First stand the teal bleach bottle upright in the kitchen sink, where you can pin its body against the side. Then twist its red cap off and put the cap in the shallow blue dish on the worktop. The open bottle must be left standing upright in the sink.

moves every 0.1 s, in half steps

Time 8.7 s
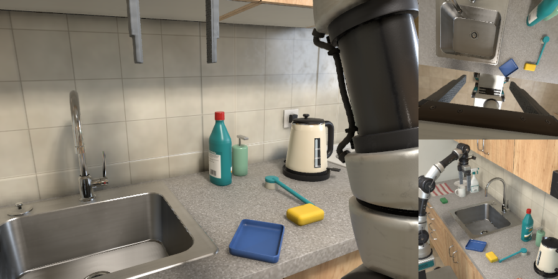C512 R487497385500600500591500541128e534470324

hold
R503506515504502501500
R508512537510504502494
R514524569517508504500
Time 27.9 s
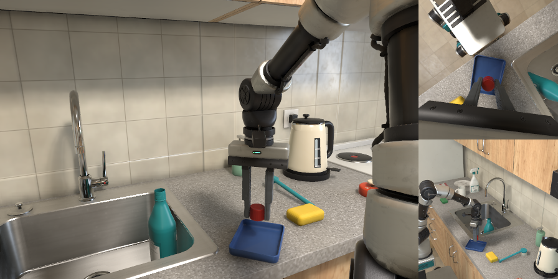C512 R529586402500600500405500532034e555470330

R507538496500502498500
R502520499
hold
R500502500500500500500
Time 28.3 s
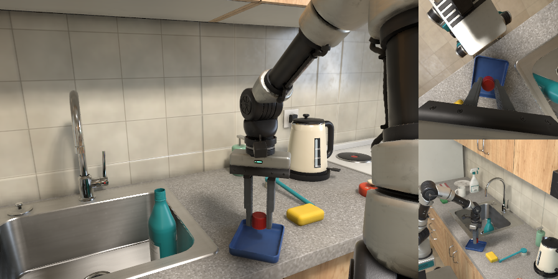C512 R529590402500600500405500532034e555471332

hold
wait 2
R500514500
R500530500
R500546500
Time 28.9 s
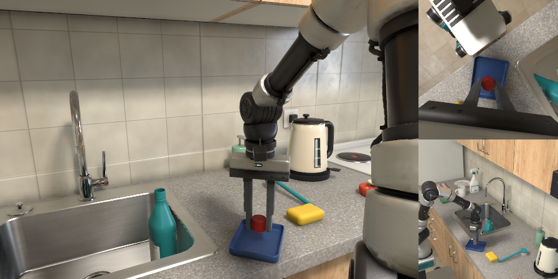C512 R529592402500600500405500532034e556472334

R500550500
R500542498
R500530500
R500516500
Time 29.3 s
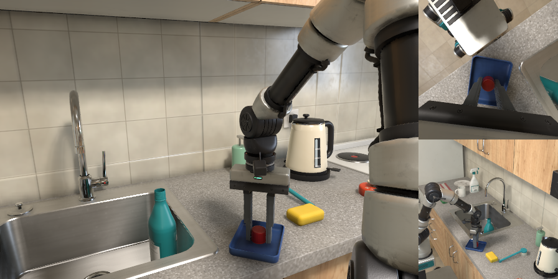C512 R529599402500600500405500532034e557474338

hold
hold
hold
R500500500500500500522
hold
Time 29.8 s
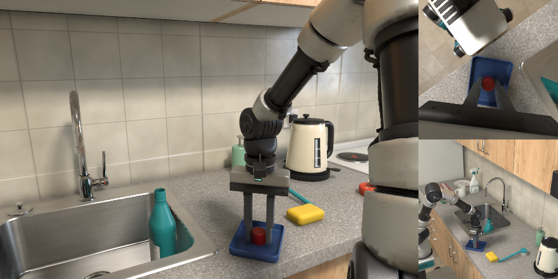C512 R529600402500600500405500532043e557474339

hold
hold
R500496500
R500480500
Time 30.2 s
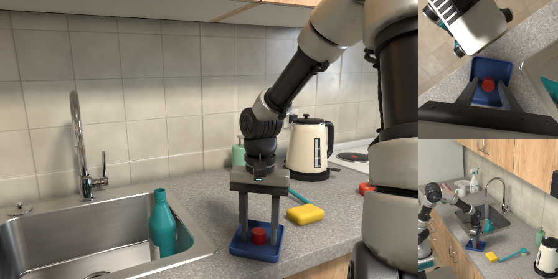C512 R529599402500600500405500532056e557474339

R500456500
R500424500
R500398502
R500384500
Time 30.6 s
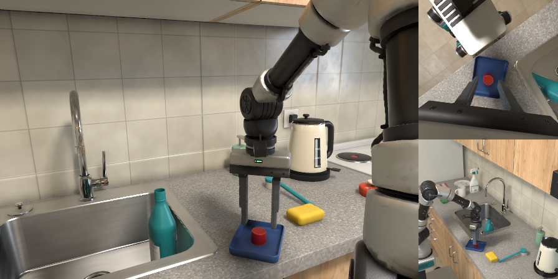C512 R529587402500600500405500532056e555471332

R500384500
R500404500
R500428500
R500460500
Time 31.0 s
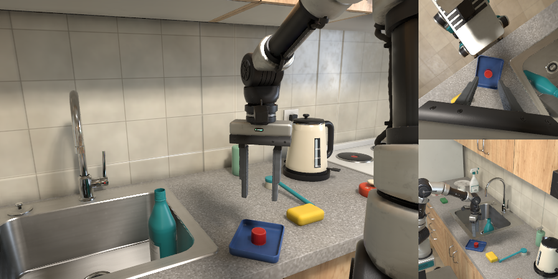C512 R529571402500600501405500532056e551468323

R500480500
hold
hold
hold
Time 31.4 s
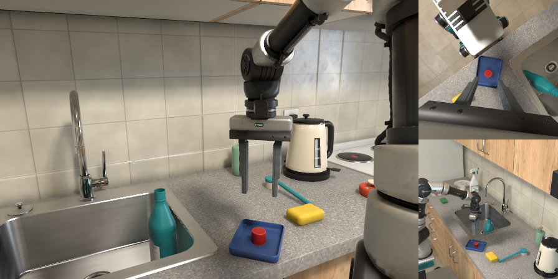C512 R529569402500600500405500532056e551468322

hold
hold
hold
hold
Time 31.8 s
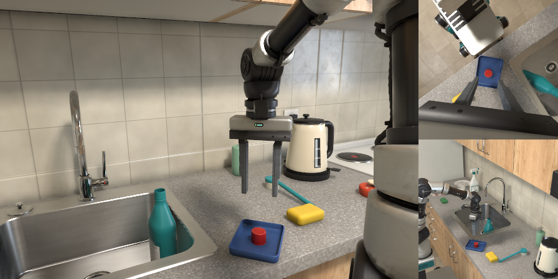C512 R529569402500600500405500532056e551468322

hold
hold
hold
hold
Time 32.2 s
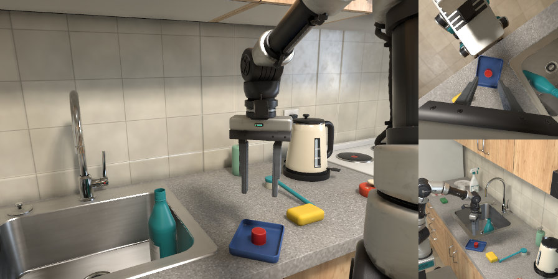C512 R529569402500600500405500532056e551468322

done
